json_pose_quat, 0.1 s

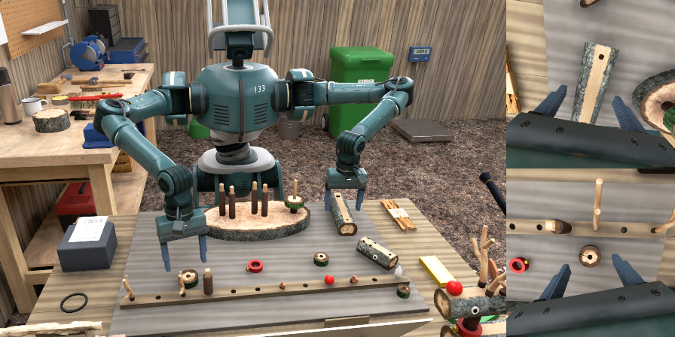R 595 -183 925, 14 4 -99, 25 -97 0, 76. L 384 283 913, 0 0 -100, -12 -99 0, 84. Base. Camera 1350 -120 1556, -88 12 -46, 13 99 1
{"right": {"position": [0.595, -0.183, 0.925], "rotation": [0.009, -0.989, -0.125, -0.074], "gripper": 0.076}, "left": {"position": [0.384, 0.283, 0.913], "rotation": [0.001, 0.998, -0.058, 0.002], "gripper": 0.084}, "base": [0.000, 0.000, 0.000]}

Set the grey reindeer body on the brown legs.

{"left": {"position": [0.384, 0.283, 0.889], "rotation": [0.002, 0.998, -0.057, 0.003]}}
